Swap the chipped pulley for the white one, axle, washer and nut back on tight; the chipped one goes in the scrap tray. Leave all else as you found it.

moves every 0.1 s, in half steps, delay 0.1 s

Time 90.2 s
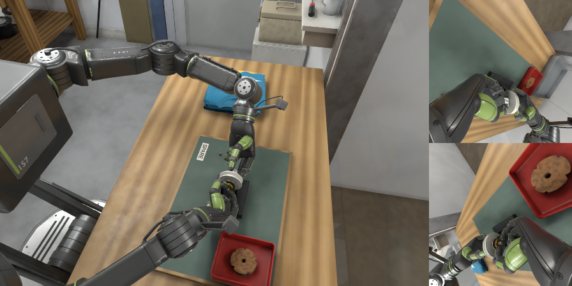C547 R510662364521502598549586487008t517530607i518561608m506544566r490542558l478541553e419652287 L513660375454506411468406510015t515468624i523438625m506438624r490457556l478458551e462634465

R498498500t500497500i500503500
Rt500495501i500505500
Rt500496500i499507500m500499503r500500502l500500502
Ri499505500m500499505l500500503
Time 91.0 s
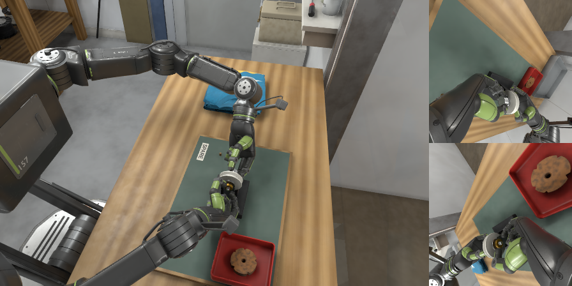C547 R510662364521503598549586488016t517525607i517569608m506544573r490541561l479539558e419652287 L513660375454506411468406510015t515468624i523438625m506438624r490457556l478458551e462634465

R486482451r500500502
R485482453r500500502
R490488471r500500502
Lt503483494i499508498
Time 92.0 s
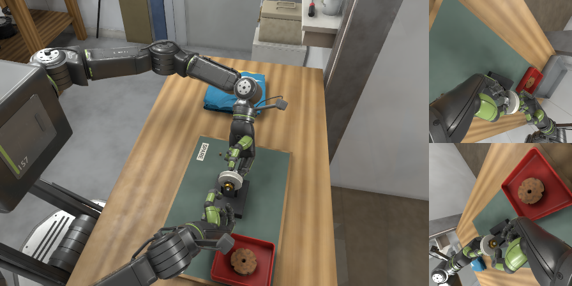C547 R507659354521502598549586488016t517525607i517569608m506544574r490540565l478539559e415651281 L513660375454506411468406510015t516467624i524438625m506438624r490457556l478458551e462634465

Rt501486515i501518516m499504526
Rt500473516i503529514m499529544
Rt500468509i504529506m498553540
Rt498479502i506517501m501555523
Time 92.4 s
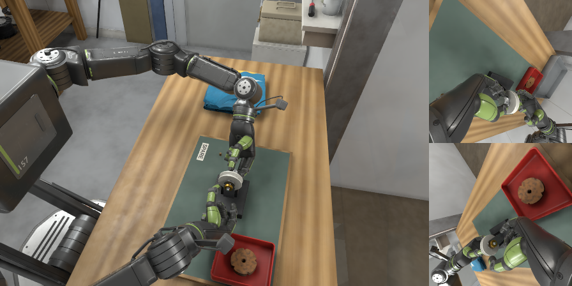C547 R507659354521502598549586488058t518504624i519595625m504559613r490540565l478539559e415651281 L513660375454506411468406510015t516467624i524438625m506438624r490457556l478458551e462634465

Rt497489498m502535505
hold
hold
Rt500499500m501502500
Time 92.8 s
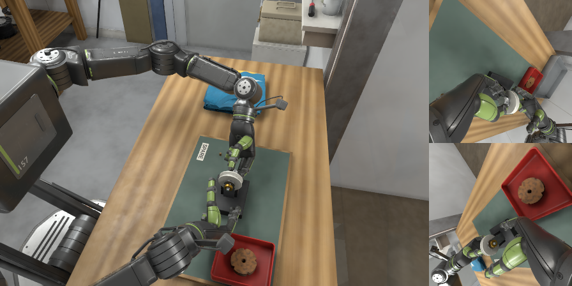C547 R507659354521502598549586488096t515488623i523604625m506605625r490540565l478539559e415651281 L513660375454506411468406510015t516467624i524438625m506438624r490457556l478458551e462634465

R494498498492496497500t500516502i500490501m501489500
R488498493478488492500t500518502i500488501m500488500
R483500489465480487500i500489500m500489500
R477502488453472485500t500509499i500492499m500488500 Lt501484495i498509497
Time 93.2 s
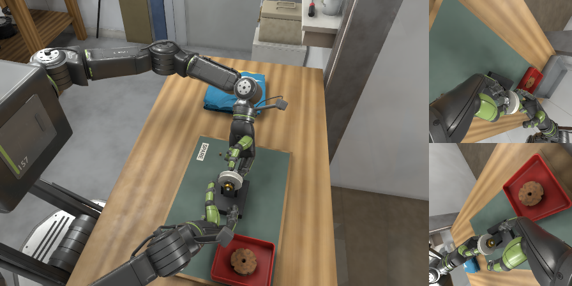C547 R505659353515513598553583481076t515503625i523593626m506595625r490540565l478539559e415649281 L513660375454506411468406510015t516467624i524438625m506438624r490457556l478458551e462634465

R473502488447468482500t500512500i500491500m500488500
R473500488445468482500t500513500i500489500m500488500
R471500488443468482500t500505500i500489500m500488500
R471502490443466482500t500502500i500495500m500495500
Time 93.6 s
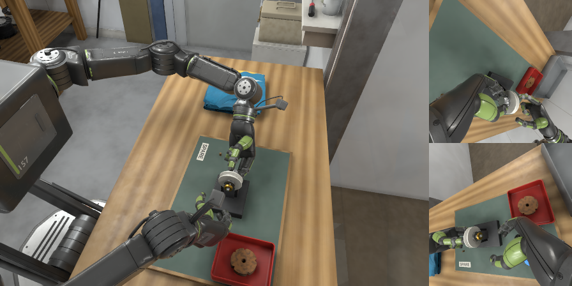C547 R500661350498545589567567467053t515515625i523583626m506582625r490540565l478539559e417641280 L513660375454506411468406510015t515468624i523438625m506438624r490457556l478458551e462634465

R471504492445466482500t500502500i500495500m500496500
R471504492445466482500t500503500m500498500
R469504492445466482500t500501500
R466504494445466482500t500506499i500496499m500496499r500500498l501500498
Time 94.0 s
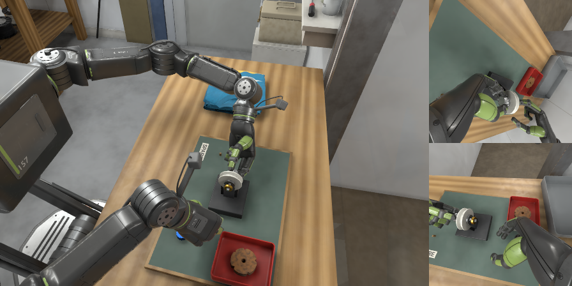C547 R492664346487582555586538465041t515518625i523575626m506575625r490540565l478539559e418632281 L513660375454506411468406510015t515468624i523438625m506438624r490457556l478458551e462634465

R466506494445468482500t500501500i500500499m500499500r500500501l501500500
R466506494445468482500i500501500m500501500r500500501
R468508494447468482500
R470508494451470484500
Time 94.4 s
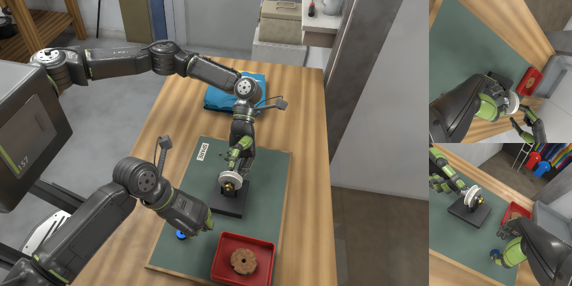C547 R486666343489598519596515475038t515520624i523574625m506573625r490540566l479539559e419625281 L513660375454506411468406510015t515468624i523438625m506438624r490457556l478458551e463634465

R474514496463478487500
R482528499476486492500
R490530497488492495500
R496516498
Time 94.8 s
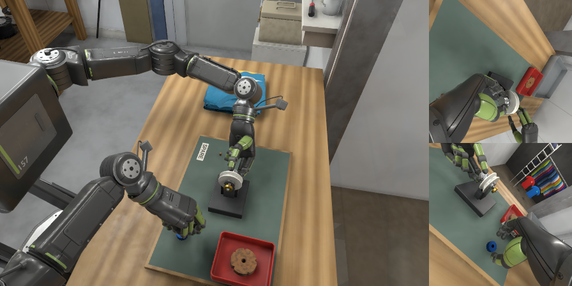C547 R482670341498599488600500490040t515520625i523574625m506574625r490540566l479539559e419623282 L513660375454506411468406510015t515468624i523438625m506438624r490457556l478458551e463634465

R498502500498500500500
hold
hold
R496508498502500500500 L498498500
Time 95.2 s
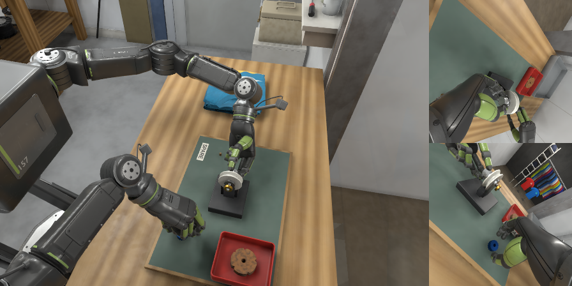C547 R482672341499599485600499492040t515520625i523574625m506574625r490540566l479539559e420624282 L513660375454506411468406510015t515468624i523438625m506438624r490457556l478458551e463634465

R496518498 L498500500
R498522500
R498520500t500507500i500494500m500494500
Rt500504500i500495500m500496500
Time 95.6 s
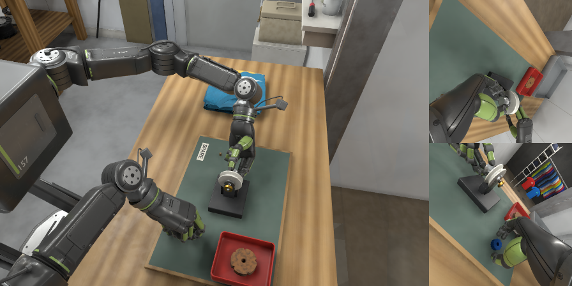C547 R481677341499599486600500492039t515520625i523574625m506574625r490540566l479539559e420626282 L513660375454506411468406510015t515468624i523438625m506438624r490457556l478458551e463634465

R496504500500498502500t500507498m500497499r500500499
R496504500t501514496i499491498m500494498r500500497l500500497
R496504500500500502500t502520494i499488497m500491497
Rt501515496r500500497
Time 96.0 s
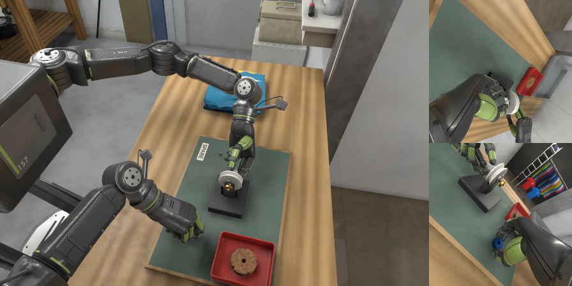C547 R482677341500599486600499492022t516531622i523570625m506568624r490540564l479540558e419626282 L513660375454506411468406510015t515468624i523438625m506438624r490457556l478458551e463634465

R496500500m499493498r500500497l501501498
R496482500t501512497i499491498m499492498l501501498 L498498500504500504500
R496460500t501513496i499491498r500500497l500501498 L498496500507502509500
R498446498t500508498i500495499m500496499l500500498 L498496500507502511500
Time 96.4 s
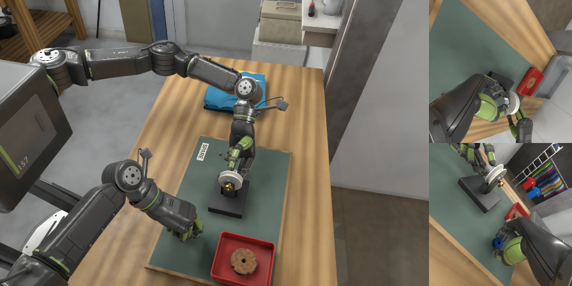C547 R481676341499599486600500492020t516532623i523568625m506566624r490540561l479540555e419626282 L513660375454506411469405509015t515468624i523438625m506438624r490457556l478458551e463634464

R498442498r500501497l500500498 L498498498505500512500
R498442500l500501498 L498500498503500512500
R498442500t501510497i499494499m500495498r500501498l500501498 L498498500503500512500
R502444500504502500500 L498498500503500512500
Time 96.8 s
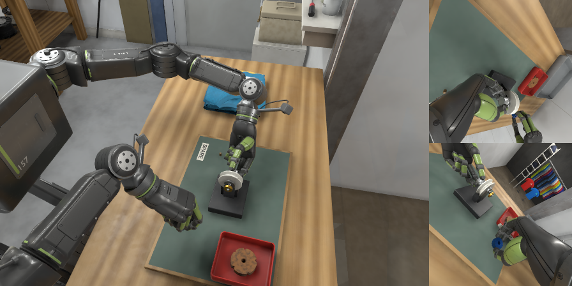C547 R481663341499599486600500492021t515531623i524568625m506566624r490541558l478541552e419620282 L513660375453505412479402505015t515468624i523438625m506438624r490457556l478458551e464633460

R506450500512506503500 L498498500503500512500
R512472501522510506500m500495499r500501499 L498500500503500512500
R518490499533516508500 L498500498505500512500
R524502500543520509500 L498498498505500512500
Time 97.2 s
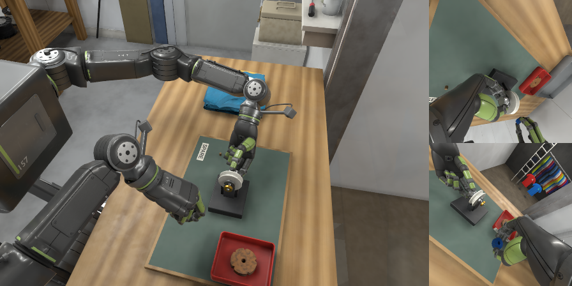C547 R483654342495600499599505487021t515531623i524567625m506566625r490542556l478542551e419616282 L513660375452503412489401503015t515468624i523438625m506438624r490457556l478458551e465633457

R528506502549524512500 L498498500503500512500
R530506502553526512500 L498500500503500512500
R530508502557526512500 L498498500503500510500
R528510502557526512500t501511497r499501499 L498498500502500506500
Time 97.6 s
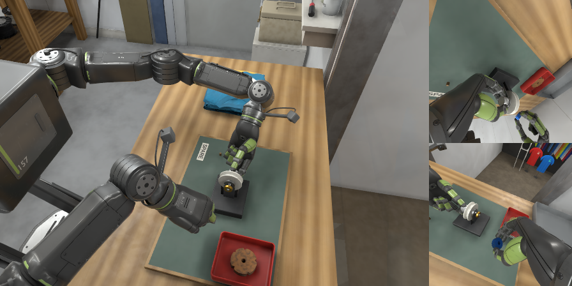C547 R490656344490592538594521473021t515531623i524567625m506566625r490542556l478542551e418624280 L513660375452501412498400500015t515468624i523438625m506438624r490457556l478458551e466633452

R530510504557528512500
R530510506557528512500
R528512506557526514500m500494498
R526512506555526514500
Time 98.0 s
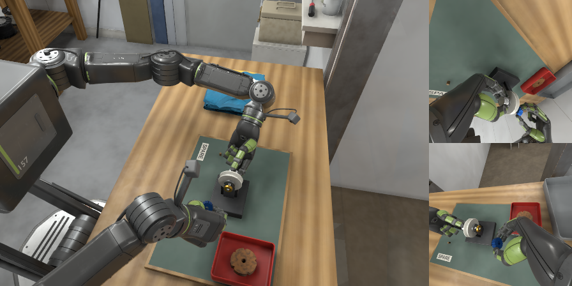C547 R496657346493569572586541469021t515531623i524568625m506566625r490543556l478542551e416634278 L513660375452500412500400500015t515468624i523438625m506438624r490457556l478458551e466633451

R526512506555526512500
R524510508551524512500
R522510508547522511500
R519508511539520509500
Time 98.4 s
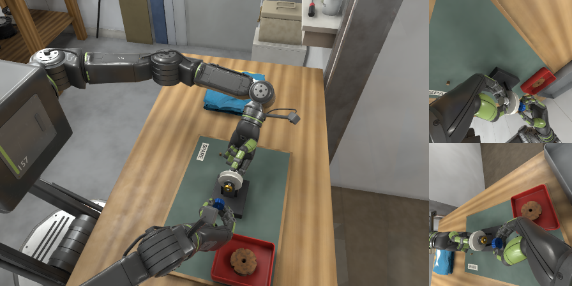C547 R503659348506530595574563476021t515531623i524568625m506566625r490543556l478542551e413645278 L513660375452500412500400500015t515468624i523438625m506438624r490457556l478458551e466633451

R515508515530516506500
R512506523520508503500
R510504529510504501500
R505502520504502500500
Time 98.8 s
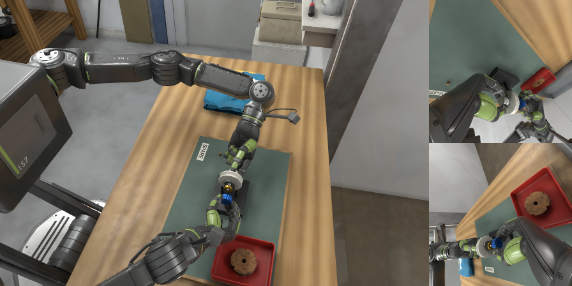C547 R507661352514510598569571483021t515531623i524568625m506566625r490543556l478542551e413653280 L513660375452500412500400500015t515468624i523438625m506438624r490457556l478458551e466633451

hold
hold
Lt503483494i499507498
hold
hold
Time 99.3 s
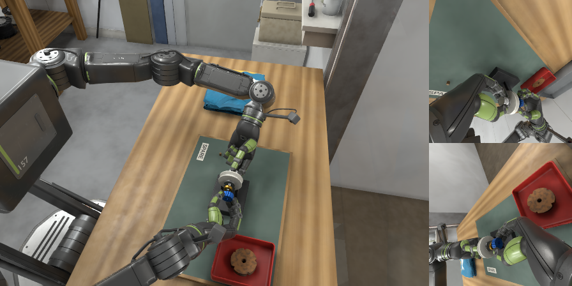C547 R508661354515509598568571483021t515531623i524568625m506566625r490543556l478542551e414653282 L513660375452500412500400500015t515468624i523438625m506438624r490457556l478458551e466633451

hold
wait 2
R498498502
R498498504500498500500
R497498508500496500500
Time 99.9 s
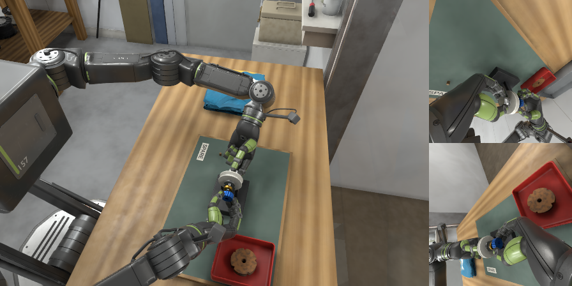C547 R508661354515510598568571483021t515531623i524568625m506566625r490543556l478542551e414653282 L513660375452500412500400500015t515468624i523438625m506438624r490457556l478458551e466633451

R497496510498496500500
R497496510
R499498510
R499498510
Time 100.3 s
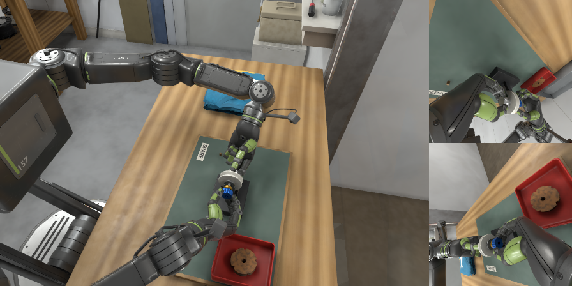C547 R508661356513510599569571484021t515531623i524568625m506566625r490543556l478542551e415653283 L513660375452500412500400500015t515468624i523438625m506438624r490457556l478458551e466633451

R499498508
R500498506
R502498504
R500498504
